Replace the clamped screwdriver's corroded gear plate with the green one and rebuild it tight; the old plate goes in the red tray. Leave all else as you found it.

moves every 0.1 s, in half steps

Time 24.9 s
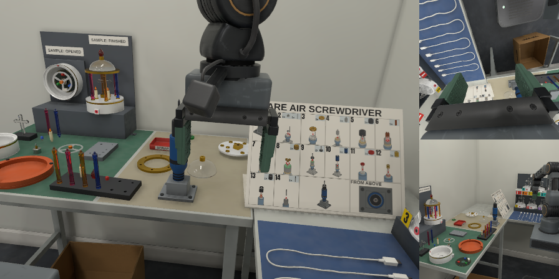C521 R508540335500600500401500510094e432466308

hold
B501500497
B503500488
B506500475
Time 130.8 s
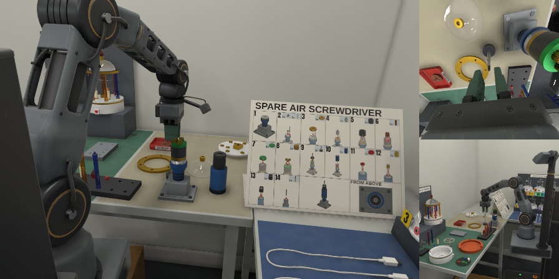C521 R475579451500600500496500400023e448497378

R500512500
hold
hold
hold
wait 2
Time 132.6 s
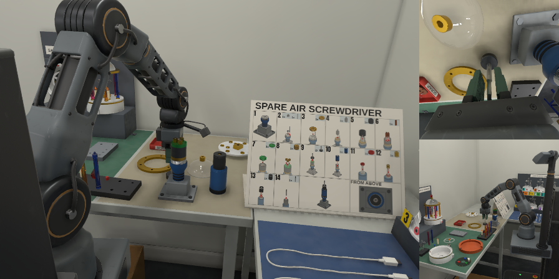C521 R475597451500600500499500400023e450501384

hold
hold
R500500500500500500477
hold
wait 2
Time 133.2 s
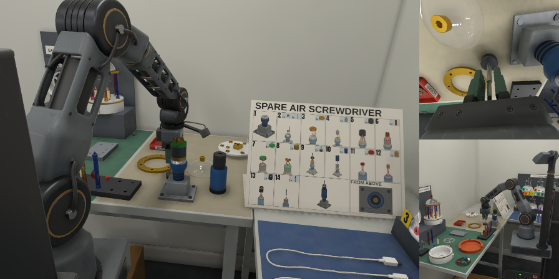C521 R475597451500600500499500400016e451501384

hold
hold
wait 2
R500486500
R500468500
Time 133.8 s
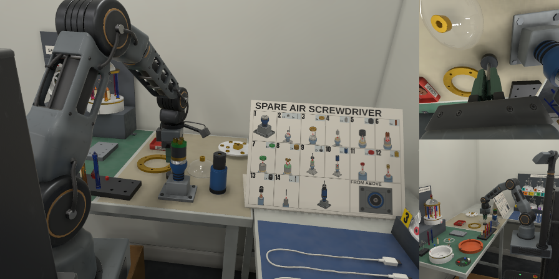C521 R475596451500600500499500400009e450501384

R500442498500502500500
R501420496500504500500
R504400493500506500500
R505388487500510500500
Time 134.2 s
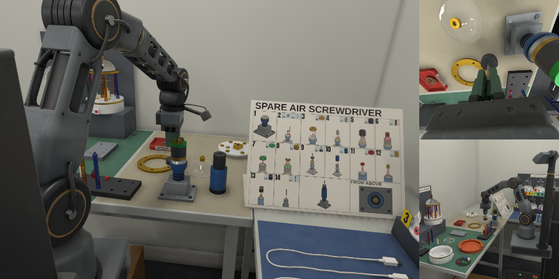C521 R476581450500600500497500400009e448497377

R507386477500512500500
R510390467500512500500
R515396454500512500500
R518408441500512500500
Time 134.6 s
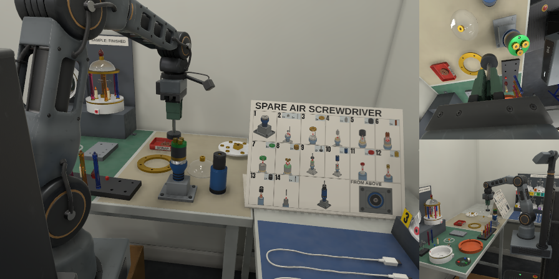C521 R478558444500600500488500401009e445493367

R521436429500508500500
R524468425500506500500
R520500441
R513520464
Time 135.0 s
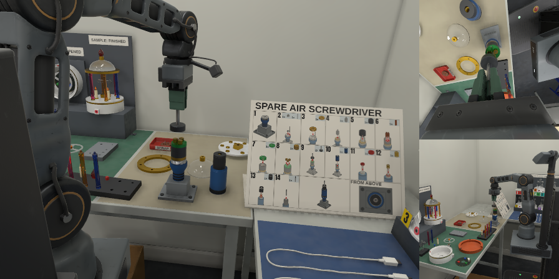C521 R482549430500600501483501401009e441491356

R505522487498500500500
R501512496
hold
hold
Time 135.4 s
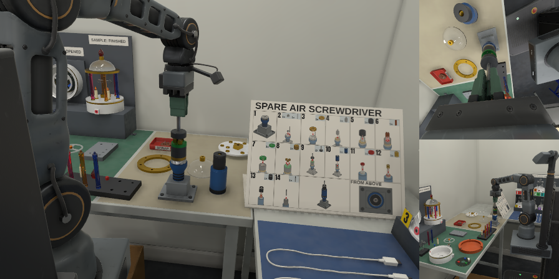C521 R483552428500600500483500401009e441491355

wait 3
R500504500
R502508500
R502512500
R500512500
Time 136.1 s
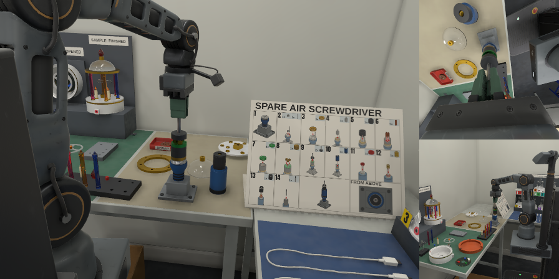C521 R483554428500600500483500401009e441491355

R498514500
R500512500
R500510500
R500506498
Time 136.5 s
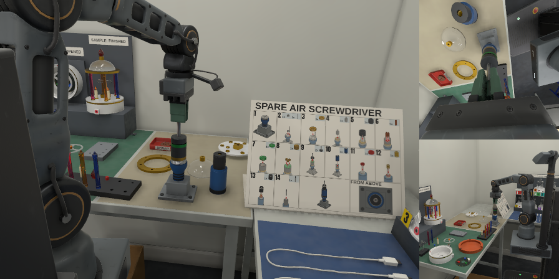C521 R483557428500600500483500401009e441491356

hold
hold
hold
R500502500500500500513
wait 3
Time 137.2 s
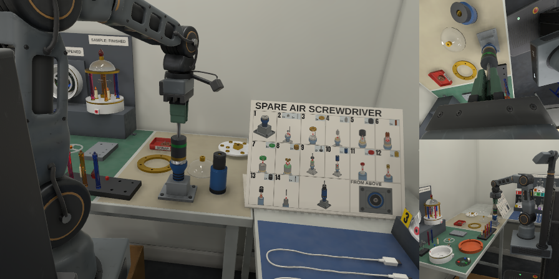C521 R483557428500600500483500401013e441491355

hold
hold
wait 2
R500494500
R500482500
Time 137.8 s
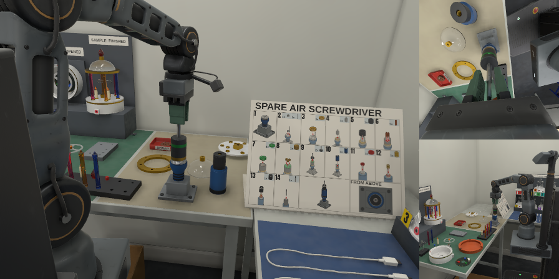C521 R483557428500600500483500401022e441491355

R500460500
R502438500
R508428502500500500524
R521434505
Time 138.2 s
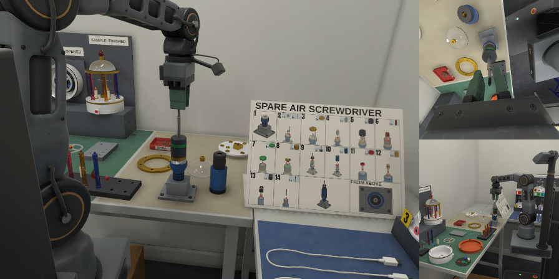C521 R483545428500600500483500401022e441491355

R538464511
R554504515
R566544517500508500500
R570572516500520500500
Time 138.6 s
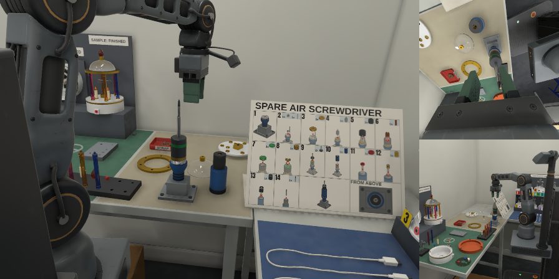C521 R494544431500600500481500402045e446492361

R568592516500536500500
R562602515500552500500
R552604514500560500500
R543604510500560498500
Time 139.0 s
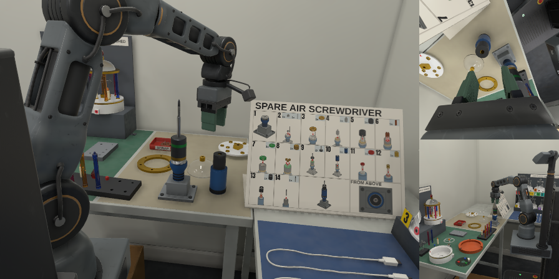C521 R507564434499600500451499413046e455496369

R531592507500546498500
R518566504500524498500
R506540501500510500500
R500520500
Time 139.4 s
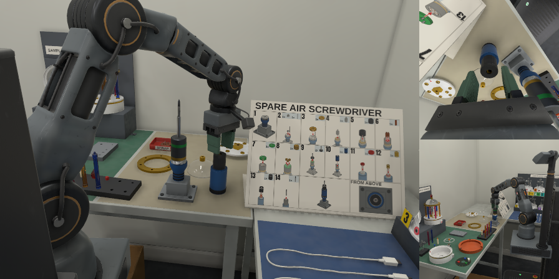C521 R511579435500600500433500426046e460499374

R500508500
hold
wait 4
R500500500
R500502500
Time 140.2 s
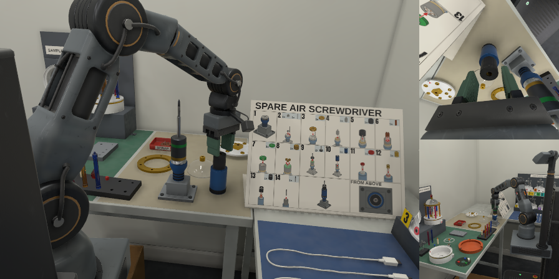C521 R511580435500600500432500426046e460499375

R500508500
R500514500
R500516500
R500512500
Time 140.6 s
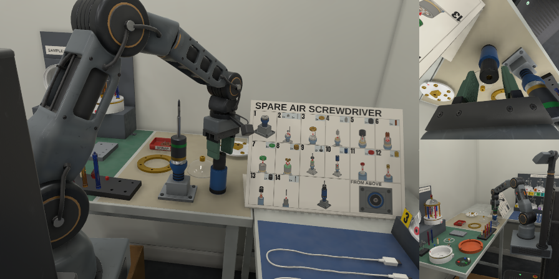C521 R511583435500600500432500426046e461500375

R500508500
R500506500
hold
hold
R500500500500500500474
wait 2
